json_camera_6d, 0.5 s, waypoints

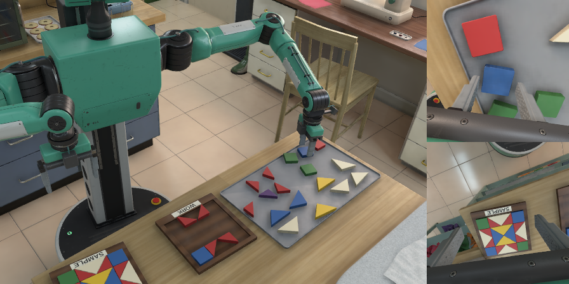R -363 98 1166, -4 78 62, 86 -29 41, 110. L 342 21 1675, -4 78 62, 27 60 -75, 56. Base. Camera 1853, 4 -79 -62
{"right": {"position": [-0.363, 0.098, 1.166], "rotation": [-0.502, -0.551, 0.667, 0.864, -0.286, 0.415], "gripper": 0.110}, "left": {"position": [0.342, 0.021, 1.675], "rotation": [0.962, -0.140, 0.233, 0.270, 0.604, -0.750], "gripper": 0.056}, "base": [0.000, 0.000, 0.000]}

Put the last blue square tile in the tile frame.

{"right": {"position": [-0.363, 0.097, 1.166], "rotation": [-0.502, -0.551, 0.667, 0.864, -0.286, 0.414], "gripper": 0.110}, "left": {"position": [0.342, 0.028, 1.681], "rotation": [0.962, -0.140, 0.233, 0.270, 0.604, -0.750], "gripper": 0.056}, "base": [0.000, 0.000, 0.000]}
